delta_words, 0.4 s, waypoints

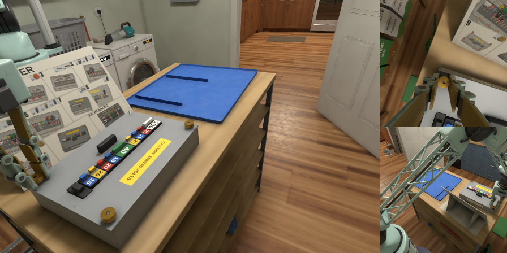R -380 331 354, 1 100 0, 29 0 96, 24. Base. Camera 1312, -5 55 83, 100 9 0

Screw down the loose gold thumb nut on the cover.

R right 0 cw 38 close 23 B500500500
